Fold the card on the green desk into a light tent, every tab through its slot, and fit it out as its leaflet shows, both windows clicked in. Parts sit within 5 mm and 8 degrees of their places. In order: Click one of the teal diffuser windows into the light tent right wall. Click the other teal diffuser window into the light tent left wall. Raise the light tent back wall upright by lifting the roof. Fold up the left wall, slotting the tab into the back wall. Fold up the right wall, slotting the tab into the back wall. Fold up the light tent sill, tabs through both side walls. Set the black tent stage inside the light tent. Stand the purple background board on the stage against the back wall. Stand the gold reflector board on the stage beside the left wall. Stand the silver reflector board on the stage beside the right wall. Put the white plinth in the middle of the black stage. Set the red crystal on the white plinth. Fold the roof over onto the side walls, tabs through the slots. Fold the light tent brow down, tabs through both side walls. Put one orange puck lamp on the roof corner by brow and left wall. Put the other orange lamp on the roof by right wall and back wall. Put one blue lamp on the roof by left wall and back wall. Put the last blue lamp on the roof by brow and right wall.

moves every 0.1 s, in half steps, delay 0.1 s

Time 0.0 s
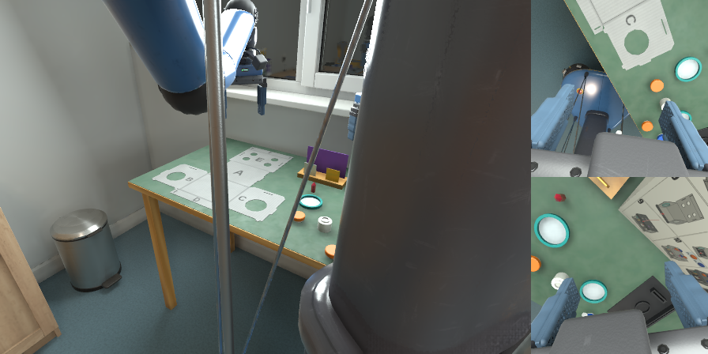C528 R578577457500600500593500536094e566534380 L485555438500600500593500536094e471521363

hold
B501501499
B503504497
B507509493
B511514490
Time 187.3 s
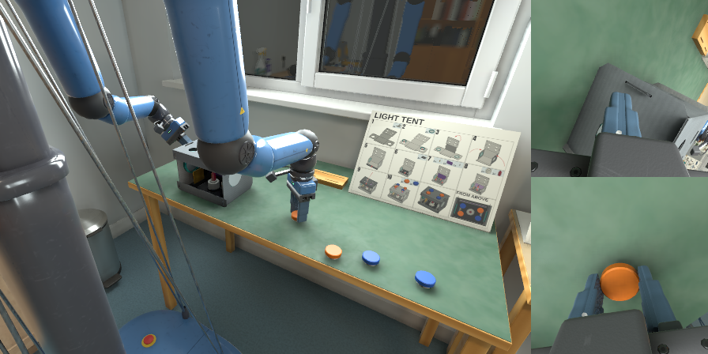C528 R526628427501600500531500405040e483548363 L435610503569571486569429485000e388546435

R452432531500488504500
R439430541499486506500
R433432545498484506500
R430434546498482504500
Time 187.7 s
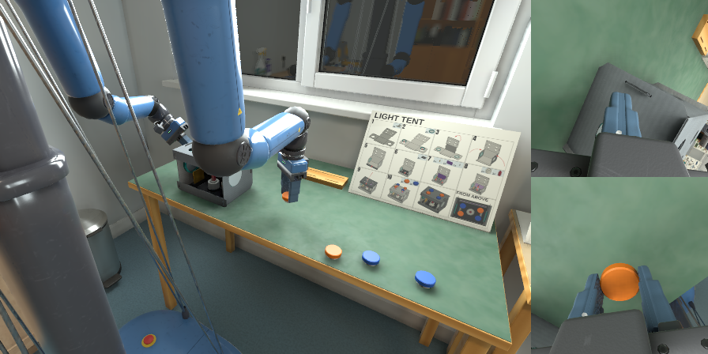C528 R517613433498600500538501407040e481548362 L435610502569571486569429485000e388546435

R427436547500482504500
R427438549500482504500
R425442548498482504500
R422448549499480502500
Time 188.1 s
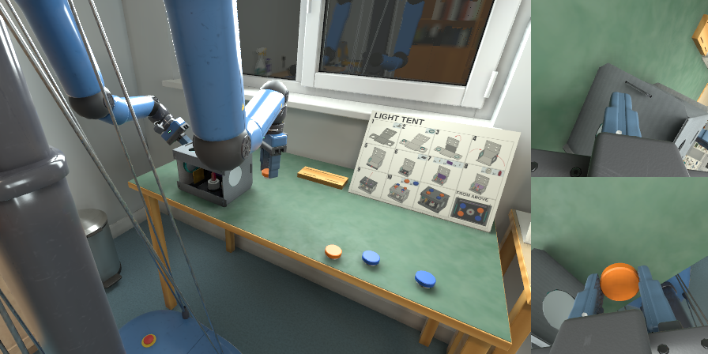C528 R500598444496600499552501414040e481547369 L435610503569571486569429485000e388546435

R420452553502480501500
R418460554502478501500
R414468552500478500500
R412476551500480500500
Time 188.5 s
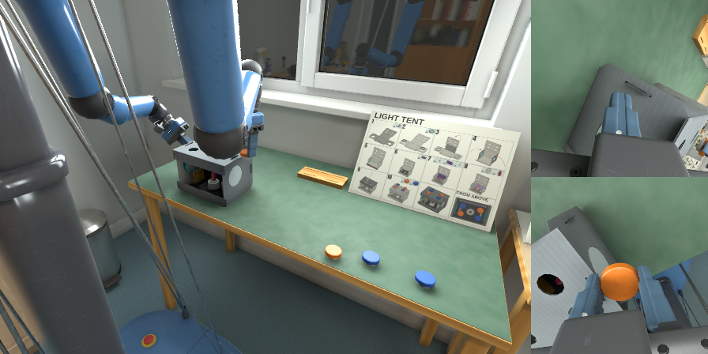C528 R482588456497600499565501424040e478545380 L435610503569571486569429485000e388546435

R409482550503480499500
R406490546503478499500
R406496542503480499500
R405502539503480499500
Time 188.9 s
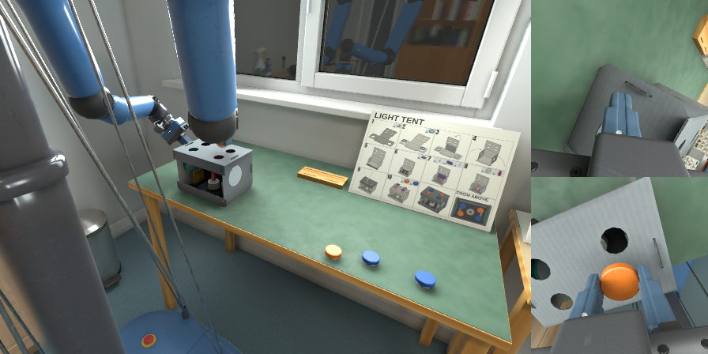C528 R464585465498600499575501434040e474542388 L435610503569571486569429485000e388546435

R409504535503482497500
R428504525503486499500
R450504515500490500500
R475502507500494500500
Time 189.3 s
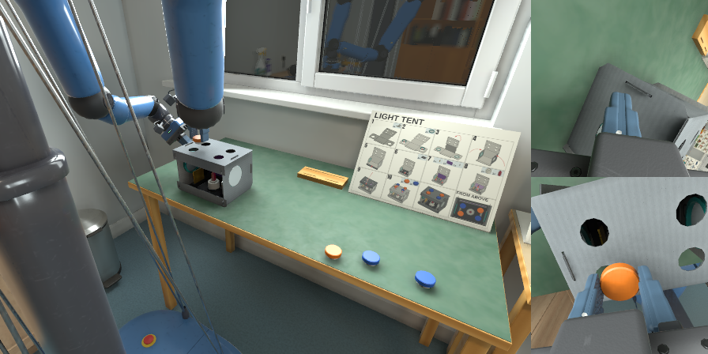C528 R445586473500600500583500444040e466538396 L435610503569571486569429485000e388546435

hold
hold
hold
hold
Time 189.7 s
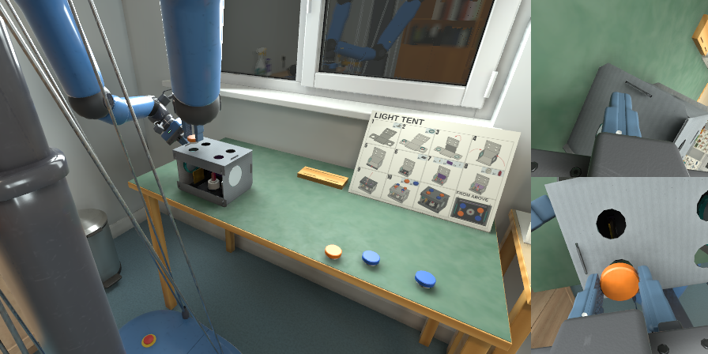C528 R442586474500600500584500446040e464537397 L435610503569571486569429485000e388546435

R497514497503500499500
R495526491
R495528491
R498522495
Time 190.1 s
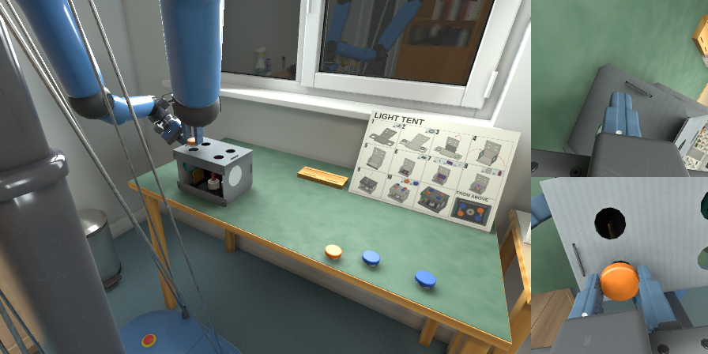C528 R441589473501600501584500446040e464538396 L435610503569571486569429485000e388546435

R499518497
R500514500
R500508500
R500502500
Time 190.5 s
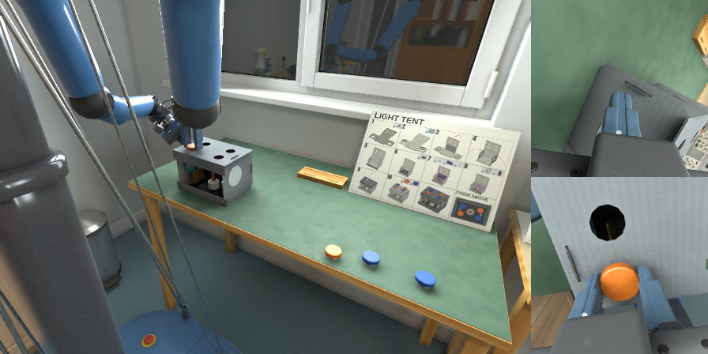C528 R441593472501600501584500446040e464538395 L435610503569571486569429485000e388546435

hold
hold
R500500500500500500516
hold
hold
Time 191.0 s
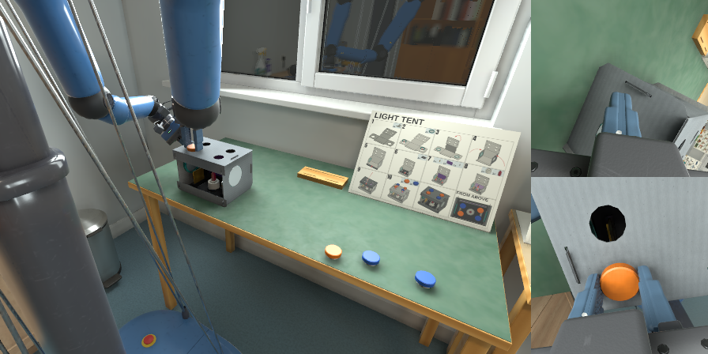C528 R441594472501600501584500446047e464538395 L435610503569571486569429485000e388546435

hold
hold
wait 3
R501478498500500500508
R509462493
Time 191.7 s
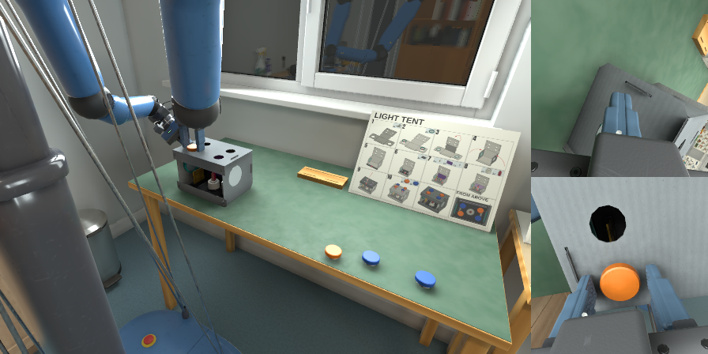C528 R441593472501600501584500446056e464538395 L435610503569571486569429485000e388546435

R541466481
R572482464497500501500
R588492453496500500500
R591498450
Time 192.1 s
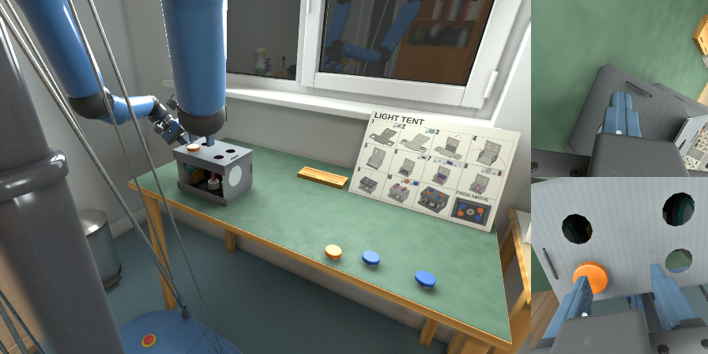C528 R454587465500600500584500446064e470542388 L435610503569571486569429485000e388546435

R589502449497500501500
R588504447496498500500
R586508443
R584512443497500501500
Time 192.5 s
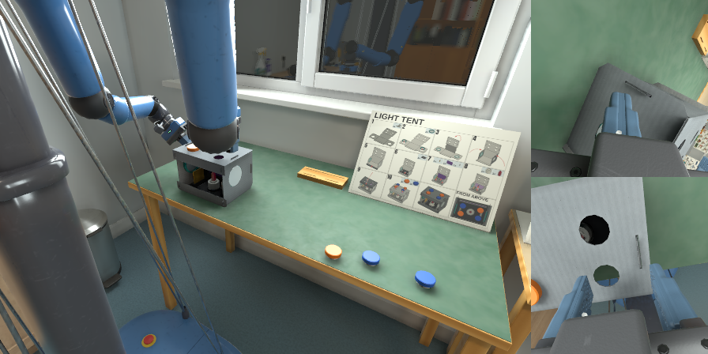C528 R471588455499600498585500447064e475545380 L435610503569571486569429485000e388546435

R585514441497500501500
R583516440
R579522438498500499500
R577524438
